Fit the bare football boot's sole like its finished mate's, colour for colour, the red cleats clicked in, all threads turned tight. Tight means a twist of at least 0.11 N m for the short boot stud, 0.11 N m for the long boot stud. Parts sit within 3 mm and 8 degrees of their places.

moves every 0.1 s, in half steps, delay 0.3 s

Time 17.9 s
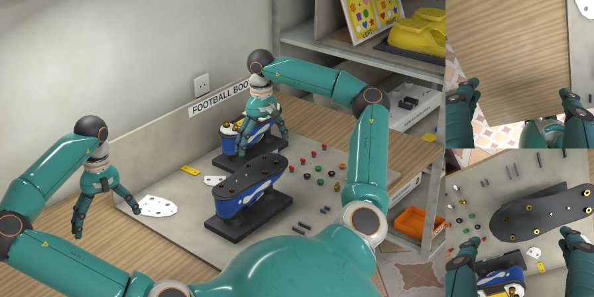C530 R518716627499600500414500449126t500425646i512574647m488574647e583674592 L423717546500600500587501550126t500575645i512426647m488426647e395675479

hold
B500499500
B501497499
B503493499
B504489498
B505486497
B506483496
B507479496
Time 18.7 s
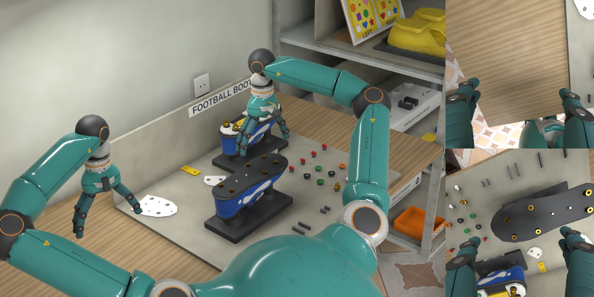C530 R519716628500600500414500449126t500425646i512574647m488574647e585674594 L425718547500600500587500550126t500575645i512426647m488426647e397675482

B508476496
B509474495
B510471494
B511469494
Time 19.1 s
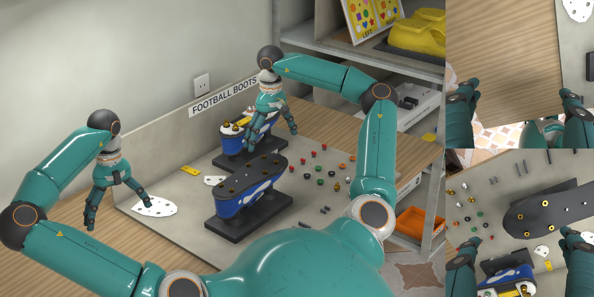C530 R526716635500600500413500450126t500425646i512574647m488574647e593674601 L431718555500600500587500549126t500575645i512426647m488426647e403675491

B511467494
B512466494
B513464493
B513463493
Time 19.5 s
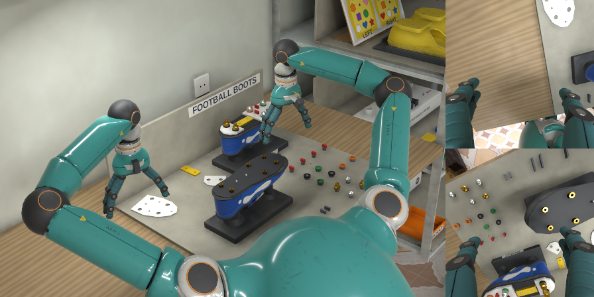C530 R538716645499600500412500452126t500425646i512574647m488574647e604674610 L442717567500600500588500547126t500575645i512426647m488426647e413675504

B513462493
B513461492
B513461492
B513461493
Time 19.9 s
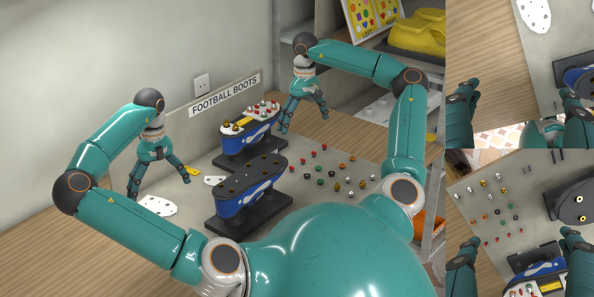C530 R553716658499600500411500454126t500425646i512574647m488574647e618674621 L455718582500600500589501545126t500575645i512426647m488426647e425675519

B513462493
B513463493
B513464493
B512465493
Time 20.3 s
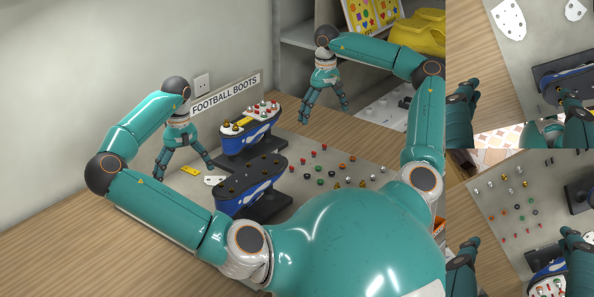C530 R569716670499600500410500456126t500425646i512574647m488574647e634674633 L469718597500600500590501543126t500575645i512426647m488426647e438675535

B511466493
B511468494
B510471494
B509474495
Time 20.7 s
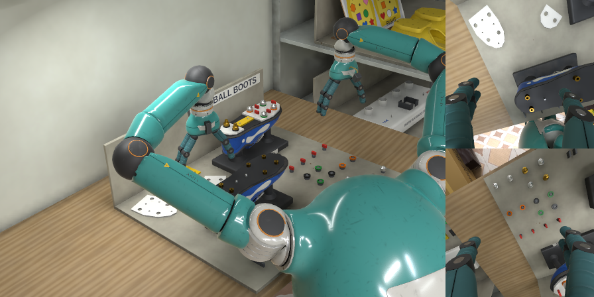C530 R584716682499600500409500458126t500425646i512574647m488574647e648674643 L483718611500600500591501541126t500575645i512426647m488426647e450675549

B508476496
B508478496
B507482496
B505485497
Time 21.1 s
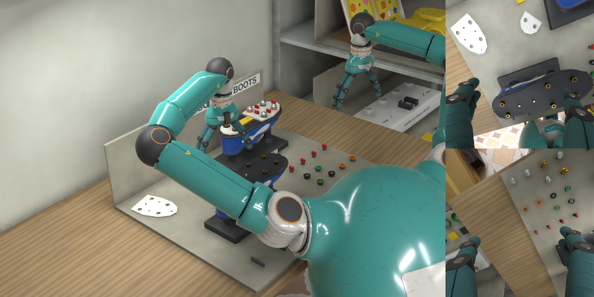C530 R596716691499600500409500459126t500425646i512574647m488574647e659674650 L494718621500600500592501540126t500575645i512426647m488426647e459675560

B504489498
B503492498
B501495499
hold
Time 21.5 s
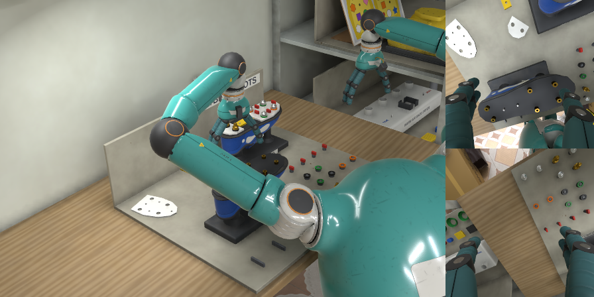C530 R604716697499600500408500460126t500425646i512574647m488574647e665674655 L500718628500600500592501539126t500575645i512426647m488426647e465675566

hold
hold
hold
hold
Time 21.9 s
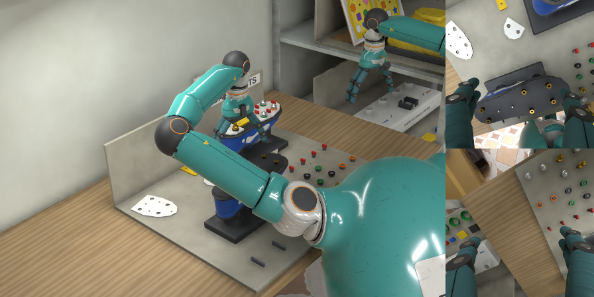C530 R606716697499600500408500460126t500425646i512574647m488574647e666674655 L502717629499600500592501539126t500575645i512426647m488426647e466675567

hold
hold
L484504501500496500500t500493500i500507500m500507500
L466510499500490500500t500488500i500512500m500512500
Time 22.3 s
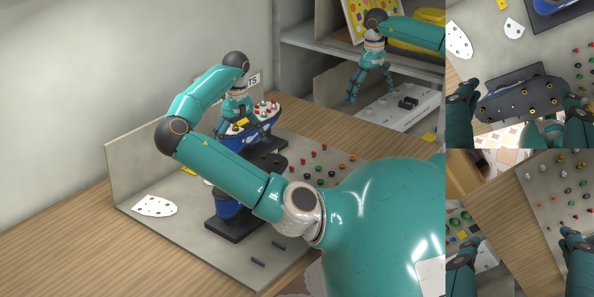C530 R606716697499600500408500460126t500425646i512574647m488574647e666674655 L502717629500600500592501539126t500575645i512426647m488426647e466675567

L444518498500484500500t500489500i500511500m500511500
L427528497500480500500t500491500i500510500m500510500
L412536496500476500500t500494500i500504500m500504500
L404542497500476500500t500497500i500499500m500499500
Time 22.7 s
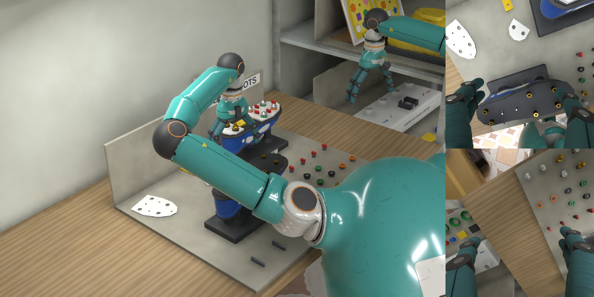C530 R606716697499600500408500460126t500425646i512574647m488574647e666674655 L495720629500600500589500545110t500564646i512437647m488437647e464677564

L404546497500476500500t500493502i500509501m500509501
L407550497502476501500t500502500i500502500m500502500e486522472
L410552496502476501500t500494500i500506500m500506500e490518477
L410554496500476500500t500474498i500519500m500519500e491520483
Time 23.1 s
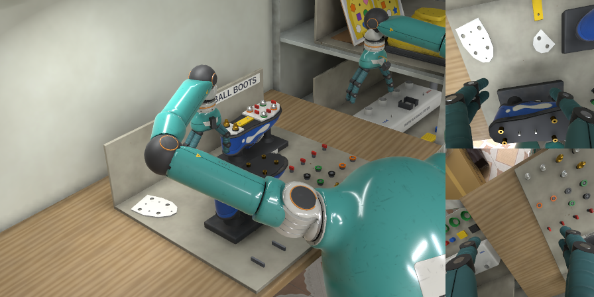C530 R606716697499600500408500460126t500425646i512574647m488574647e666674655 L475728628500600499580500560099t500558646i512442647m488442647e459684557

L410558496500476500500t500495500i500504500m500504500e491520488
L414558497502476501500t500509499i500493499m500493499
L424556497502476501500
L432552496499476502500
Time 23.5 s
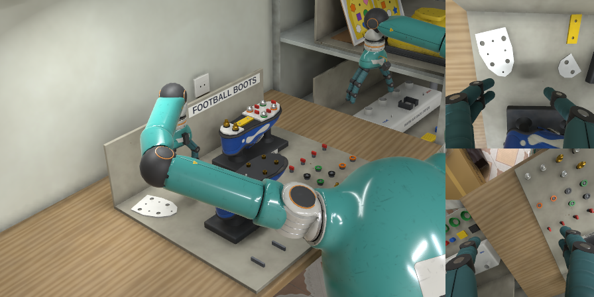C530 R606716697499600500408500460126t500425646i512574647m488574647e666674655 L455740627501600500568500574069t500542647i512455648m488455648e457688554

L447546500499480502500
L462540501502486501500
L477530500502492501500
L488520499
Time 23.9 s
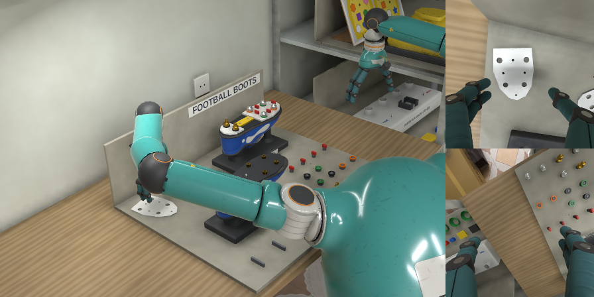C530 R606716697499600500408500460126t500425646i512574647m488574647e666674655 L441752627501600499554500584096t500557646i512444647m488444647e456692554

L497510500500498500500
L500504500
hold
hold
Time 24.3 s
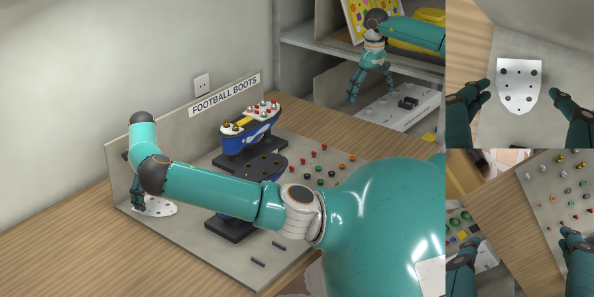C530 R606716697499600500408500460126t500425646i512574647m488574647e666674655 L437757626500600500550500586097t500558646i512444647m488444647e455694555

hold
L502516497
L504530495500502500500
L502528497
L501516498
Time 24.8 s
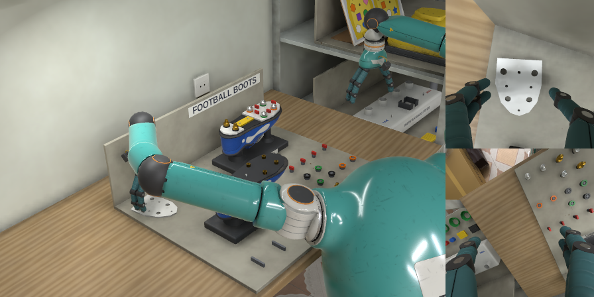C530 R606716697499600500408500460126t500425646i512574647m488574647e666674655 L438757627500600500550500586097t500558646i512444647m488444647e455694555

L500508500
hold
L500502500
hold
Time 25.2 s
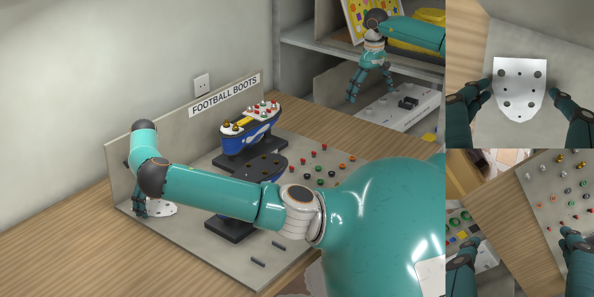C530 R606716697500600500408500460126t500425646i512574647m488574647e666674655 L438762626500600500551500586097t500558646i512444647m488444647e455695554

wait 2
Lt500493500i500505500m500505500
hold
Li500505500m500505500
Lt500499500i500505500m500505500
Li500501500m500505500
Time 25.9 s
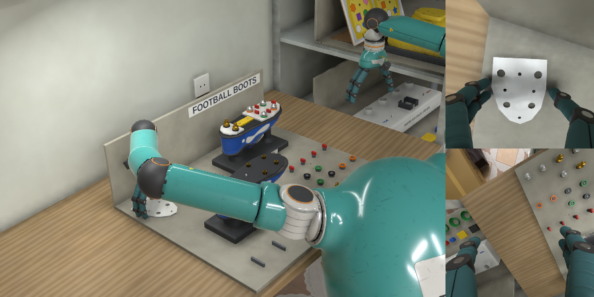C530 R606716697499600500408500460126t500425646i512574647m488574647e666674655 L438763626500600500551500586095t500556646i512445647m488445647e455695554

Lt500499500m500505500
Lt500497499m500501500
Lt500496500
Lt500499500i500503500m500503500
Lt500496500i500506500m500506500
hold
Lt500495500i500506500m500506500
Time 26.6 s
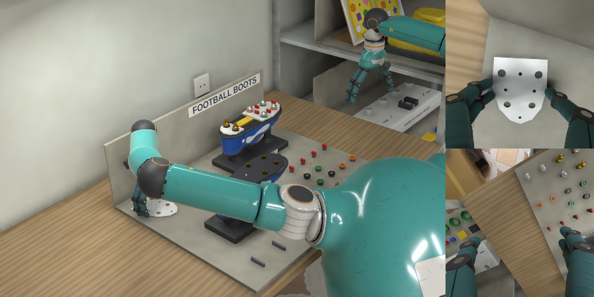C530 R606716697499600500408500460126t500425646i512574647m488574647e666674655 L438762626500600500551500586083t500550645i512449646m488452646e455695554

Lt500495500i500506500m500506500
Lt500494500i500506500m500507500
Lt500494500i500507500m500507500
Lt500493500i500507500m500508500
L500502503
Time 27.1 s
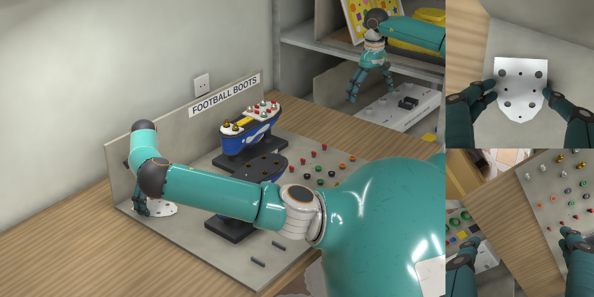C530 R606716697499600500408500460126t500425646i512574647m488574647e666674655 L438762626500600500551500586074t500545645i512454646m488456646e455695554

L500500503
hold
L500496500
L500490500
L500480500
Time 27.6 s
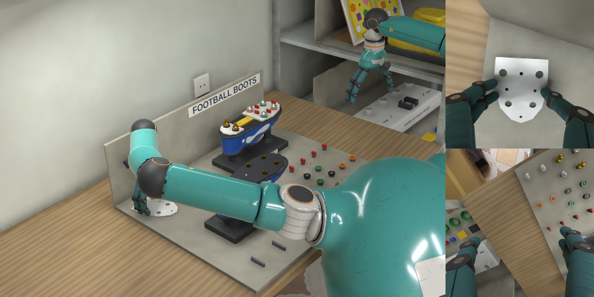C530 R606716697500600500408500460126t500425646i512574647m488574647e666674655 L438762626500600500551500586069t500544646i512456646m488458646e455695555

L500470500500498500500
L511452498500492500500
L528434499500484500500e506476492
L550426498500474500500
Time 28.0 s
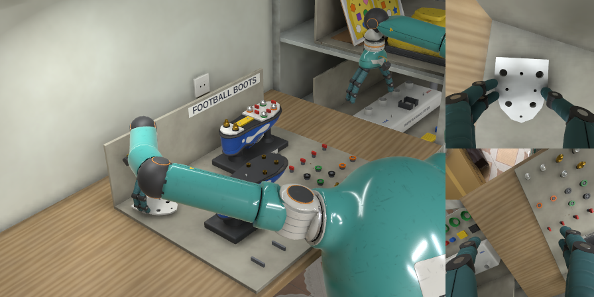C530 R606716697500600500408500460126t500425646i512574647m488574647e666674655 L438759626500600500551500586069t500544646i512456646m488458647e455694554

L566426495500464500500
L578432494500458500500
L584436496498456499500
L588442497498456499500
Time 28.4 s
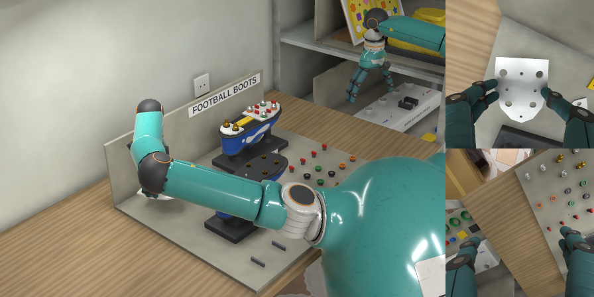C530 R606716697500600500408500460126t500425646i512574647m488574647e666673655 L448743625500600500533500594069t500544646i512456646m488458647e456689552

L591446496498456499500
L595450494500458497500e513472510
L595454494500458497500
L598458494498456499500
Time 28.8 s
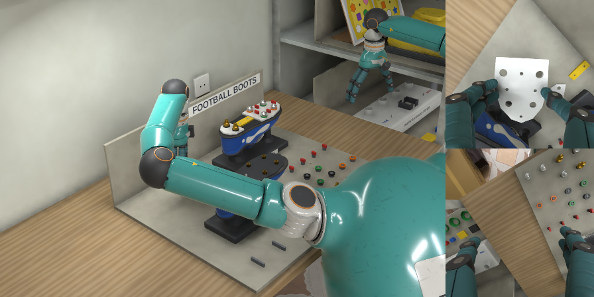C530 R606716697500600500408500460126t500425646i512574647m488574647e666673655 L467730624499600500501500600069t500544646i512456646m488458647e458685552

L599462495498456499500
L601468496500456500500
L602476495500456500500
L598486494500456497500e516484538
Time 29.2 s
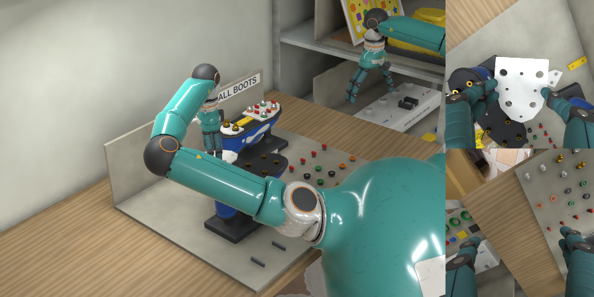C530 R606716697500600500408500460126t500425646i512574647m488574647e666674655 L485722623500600500474500596069t500544646i512456646m488458647e460680555

L589498495500456497500e514492541
L571514496500460497500
L552526497498468499500
L531530499498478499500
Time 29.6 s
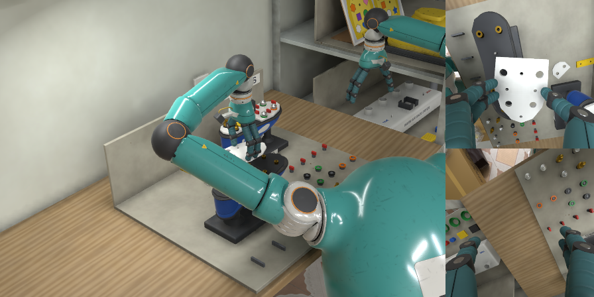C530 R606716697500600500408500460126t500425646i512574647m488574647e666673655 L509718622499600500441500580069t500544646i512456646m488458647e465674564

L513526500501488498500
L503516500
hold
L500502500
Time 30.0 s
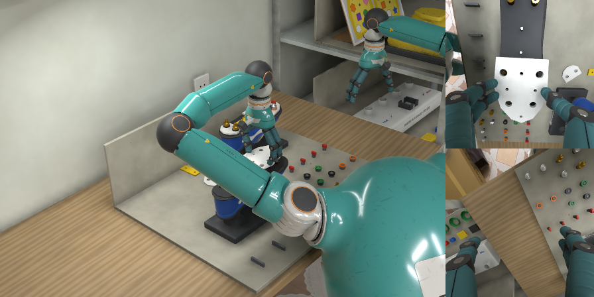C530 R606716697500600500408500460126t500425646i512574647m488574647e666673655 L517723622500600500427500569069t500544646i512456646m488458647e467674568

hold
hold
hold
L505504506
L510508510
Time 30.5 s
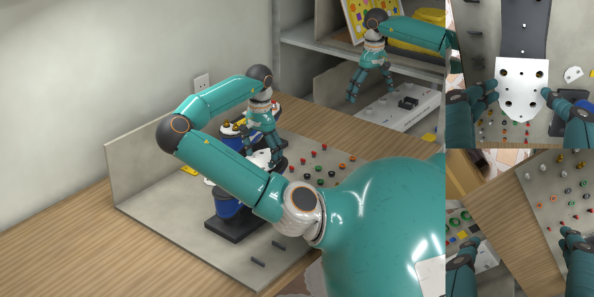C530 R606716697499600500408500460126t500425646i512574647m488574647e666673655 L517724622500600500427500569069t500544646i512456646m488458647e466674568

L508510509
L502508504
L500506500
L500506500
L500508500
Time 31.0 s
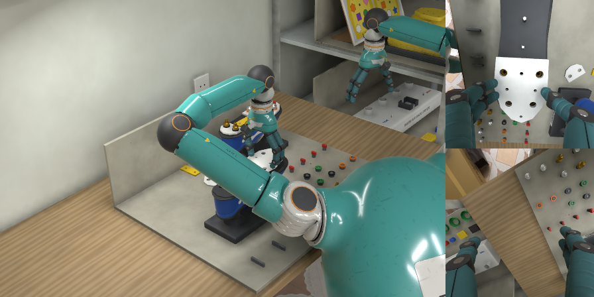C530 R606716697499600500408500460126t500425646i512574647m488574647e666673655 L518726623500600500427500569069t500544646i512456646m488458647e467674570

L500508500
L500506500
L499506502t500499500
hold
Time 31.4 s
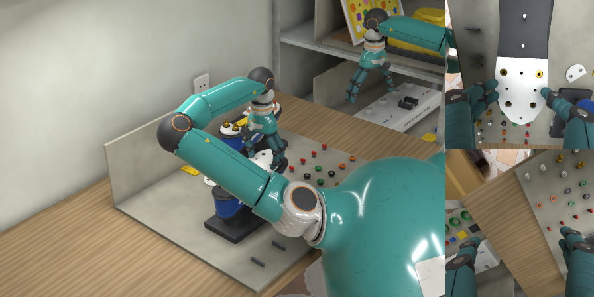C530 R606716697499600500408500460126t500425646i512574647m488574647e666673655 L518727623500600500427500569064t500540646i512460646m488459647e467675570

Lt500492499i500508500m500510499
Li500509500
L500500500t500492499i500509500m500508500
Lt500493499i500509499m500507499
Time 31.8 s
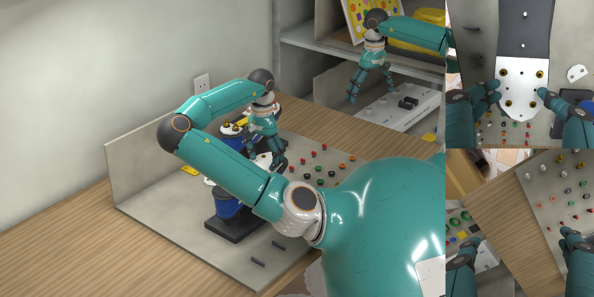C530 R606716697499600500408500460126t500425646i512574647m488574647e666673655 L518728623500600500427500569059t500538645i512461646m488463646e467675570

Lt500494499i500508499m500507499
Lt500494499i500507499m500507499
Lt500495500i500506500m500506500
Lt500495500i500505500m500505500
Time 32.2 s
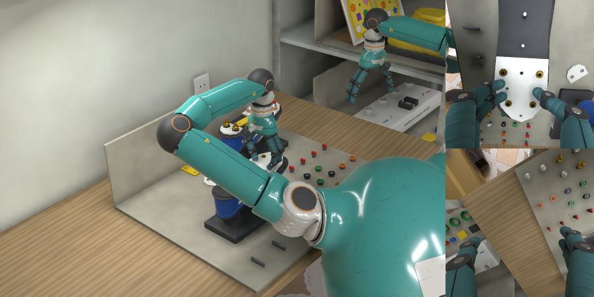C530 R606716697500600500408500460126t500425646i512574647m488574647e666673655 L518728623500600500427500569038t500528644i512471646m488474645e467675570

Lt500496500i500505500m500505500
Lt500499502i500502502m500501502
L500502500t500499502i500502502m500501502
Lt500498501i500503501m500502501
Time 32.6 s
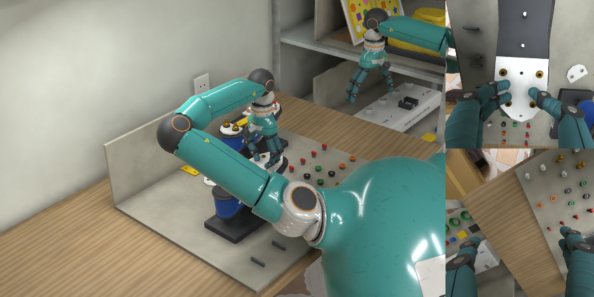C530 R606716697499600500408500460126t500425646i512574647m488574647e666673655 L518728623500600500427500569025t500521644i512478645m488481645e467675570

Lt500496500i500505500m500505500
Lt500495500i500505500m500505500
Lt500496500i500505500m500505500
Lt500510500i500490500m500489500
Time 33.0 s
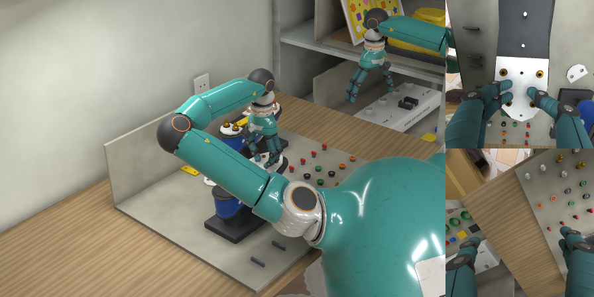C530 R606716697499600500408500460126t500425646i512574647m488574647e666673655 L518728623500600500427500569020t500519645i512481647m488483647e467675570

Lt500513500i500487500m500488500
Lt500514500i500486500m500489500
Lt500509500i500490500m500493500
Lm500495500
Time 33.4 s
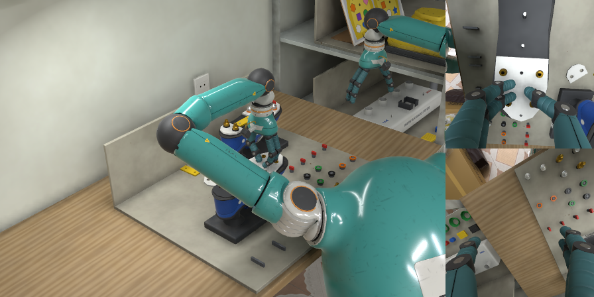C530 R606716697499600500408500460126t500425646i512574647m488574647e666673655 L518728623500600500427500569021t500520645i512481646m488482646e467675570

Lt500498500i500501500m500501500
Lt500492499i500506500m500505500
Lt500488498i500509499m500508499
hold
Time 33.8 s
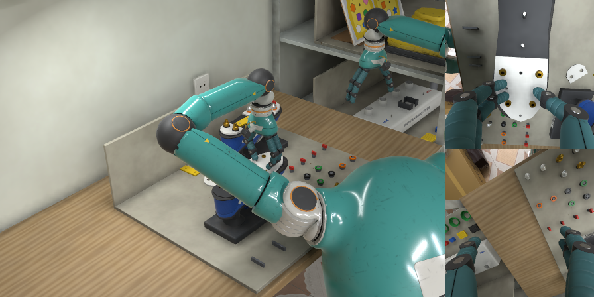C530 R606716697499600500408500460126t500425646i512574647m488574647e666673655 L518728623500600500427500569042t500531645i512471646m488474646e467675570

Lt500502501i500499501m500496501
Lm500493501
Li500496502m500492502
Lt500503501i500496501m500494501
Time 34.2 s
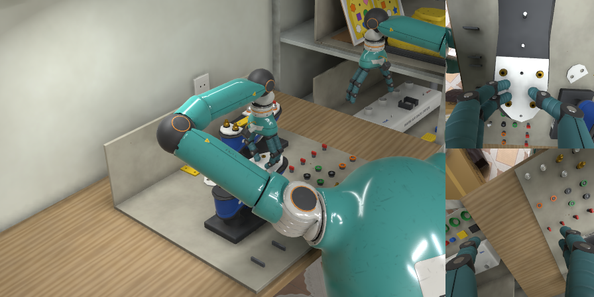C530 R606716697499600500408500460126t500425646i512574647m488574647e666673655 L518728623500600500427500569024t500520644i512478645m488481645e467675570

L501494498t500498500i500501500m500501500
L501478498t500494499i500504499m500505499
L494456505500496500500t500491497i500507498m500509498
L483434515499488502500t500501500i500499500m500500501
